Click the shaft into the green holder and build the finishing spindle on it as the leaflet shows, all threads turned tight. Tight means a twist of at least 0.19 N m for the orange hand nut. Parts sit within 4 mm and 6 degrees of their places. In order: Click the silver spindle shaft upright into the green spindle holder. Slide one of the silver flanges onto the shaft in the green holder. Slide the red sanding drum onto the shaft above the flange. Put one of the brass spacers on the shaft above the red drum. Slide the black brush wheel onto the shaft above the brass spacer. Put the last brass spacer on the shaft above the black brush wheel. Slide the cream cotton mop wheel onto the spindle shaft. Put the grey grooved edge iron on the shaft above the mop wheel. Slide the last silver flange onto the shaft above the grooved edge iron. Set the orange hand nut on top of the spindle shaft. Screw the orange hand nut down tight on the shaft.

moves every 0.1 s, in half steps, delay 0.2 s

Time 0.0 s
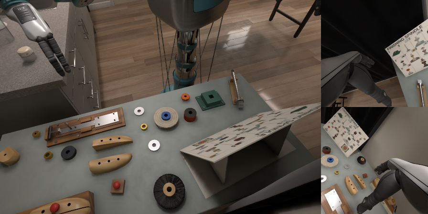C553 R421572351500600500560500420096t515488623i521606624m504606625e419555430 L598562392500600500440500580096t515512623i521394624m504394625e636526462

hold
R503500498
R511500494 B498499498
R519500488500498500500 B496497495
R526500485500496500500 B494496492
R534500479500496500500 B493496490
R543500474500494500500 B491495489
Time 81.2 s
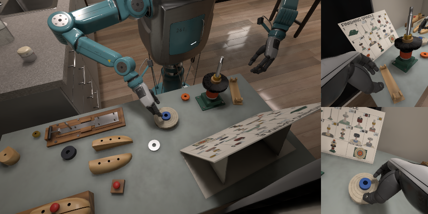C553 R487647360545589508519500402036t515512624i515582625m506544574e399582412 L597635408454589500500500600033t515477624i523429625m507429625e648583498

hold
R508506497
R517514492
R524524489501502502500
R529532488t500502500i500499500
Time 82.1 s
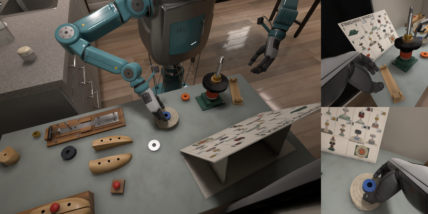C553 R493653358545589509518501402033t515514624i515580625m506544574e403592408 L597635408454589500500500600033t515477624i523429625m507429625e648583498

Rt500503500i500495500
Rt500503500i500495500
Rt500504500i500499500
hold
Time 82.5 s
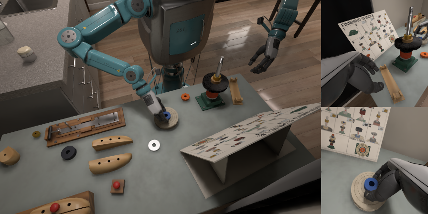C553 R494656358544589508518500402025t515519624i515575625m506544574e403594407 L597635408454589500500500600033t515477624i523429625m507429625e648583498

Rt499501500i500497500
Rt500504499i501492499m500500498
R500500500t500508499i501488498m500500497
R500490500t500510498m500500497
R503476500i501489498m500500497
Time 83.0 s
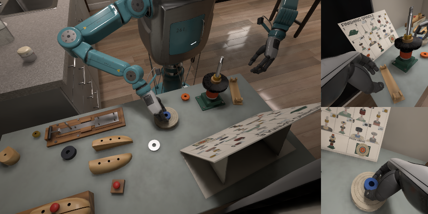C553 R494656358544589508518500402023t515520624i515573626m506543573e403594407 L597635408454589500500500600033t515477624i523429625m507429625e648583498

R511450504500498500500t501507499i501493499m500500497
R521426511500494500500t501505499i501495499m500500497
R533408517500492500500t501506499i500494499m500500497
R542402518500492500500t501507499i500493499m500500497
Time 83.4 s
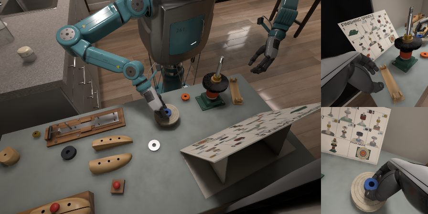C553 R495648358544589509519500402022t515521624i515572626m506544569e403593407 L597635408454589500500500600033t515477624i523429625m507429625e648583498

R546400520500492500500t501508499i501492499m500500497
R547400522500492500500t501509498i501491498m500500497
R548402523500490500500t501510498i501489498m500501498e539508455
R548402523500490500500t501511498i501489498m500501498
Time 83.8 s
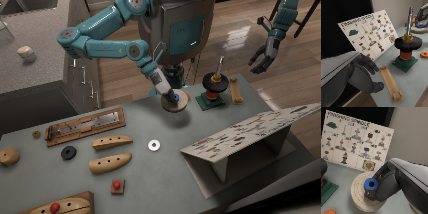C553 R504628363544589511524500403022t515521624i515572626m506544566e406592403 L597635408454589500500500600033t515477624i523429625m507429625e648583498

R551404524502490499500
R557406525502490499500
R563412530500490500500
R570418532500490500500
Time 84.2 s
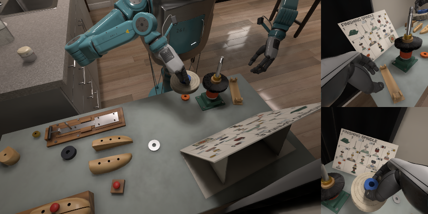C553 R515607368543589514531500405023t515521624i515572625m506545563e417594393 L597635408454589500500500600033t515477624i523429625m507429625e648583498

R578432536500490500500
R584444541500490500500
R588462543499490498500
R586478540499492498500
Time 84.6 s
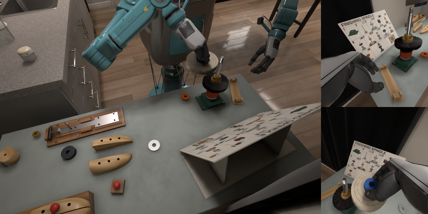C553 R530591375541589517538500408023t515521624i515572625m506545563e438590380 L597635408454589500500500600033t515477624i523429625m507429625e648583498

R568492533502494499500
R545500523502496499500
R524502512
hold
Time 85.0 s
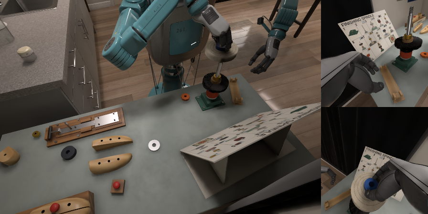C553 R546587383540589520543501410023t515521624i515572625m506545563e458586375 L597635408454589500500500600033t515477624i523429625m507429625e648583498

R500500500499500498500
hold
hold
R502504499
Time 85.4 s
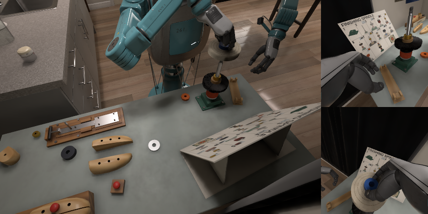C553 R548587384541589520544500410023t515521624i515572625m506545563e461586375 L597635408454589500500500600033t515477624i523429625m507429625e648583498

R503512498
R503522498e494506502
R502530499
R500534500
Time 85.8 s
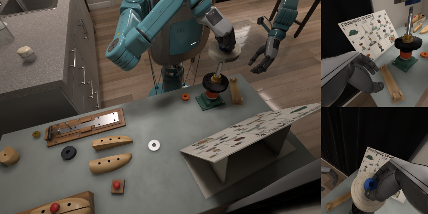C553 R549589384541589520544500410023t515521624i515572625m506545563e461587375 L597635408454589500500500600033t515477624i523429625m507429625e648583498

R499538498
R502544499
R500554500
R500560500
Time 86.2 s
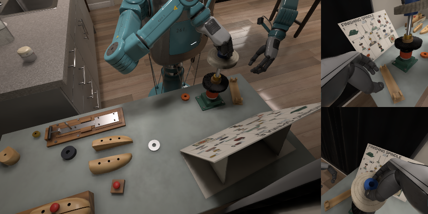C553 R549597384541589520544500410023t515521624i515572625m506545563e458591375 L597635408454589500500500600033t515477624i523429625m507429625e648583498

R500562500
R500552500
R499536498t502510498i502491498
R500520500t501504499i501496499
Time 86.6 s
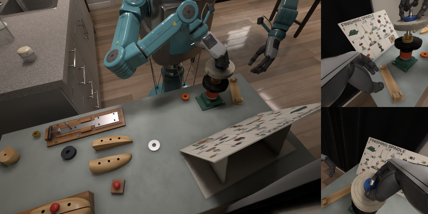C553 R549610384541589520544500410023t515521624i515572625m506545563e455598377 L597635408454589500500500600033t515477624i523429625m507429625e648583498

R500508500t500499500i499500500
R500502500i499501500
Rt500499500i500502500
Rt500498500i500502500
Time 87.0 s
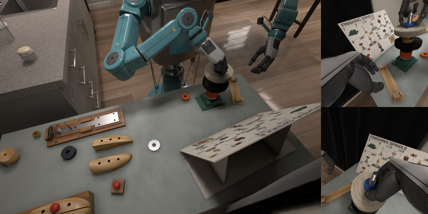C553 R549613384541589520544500410025t515519624i514573625m506545563e454602378 L597635408454589500500500600033t515477624i523429625m507429625e648583498

Rt500496500i500504500
Rt499492500i500508500m500499505
Rt500493500i501509500m500500506
Ri501507500m500500506
Rt500497500i500502500m500500506
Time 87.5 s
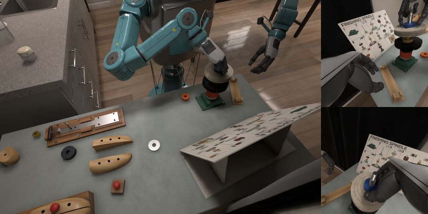C553 R549613384541589520544500410031t515515624i514577625m506544564e454602378 L597635408454589500500500600033t515477624i523429625m507429625e648583498

R496498498t500499500i500499500m500499505
R487492493
R469484483t500495500i500504500
R444476470500502500500t500497500
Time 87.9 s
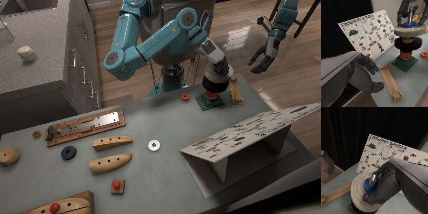C553 R548613383541589520544500410038t515510624i515583625m506544573e453602378 L597635408454589500500500600033t515477624i523429625m507429625e648583498

R426480456500508500500e419476517
R418498442501514502500
R416514433500520500500
R418526429500524500500
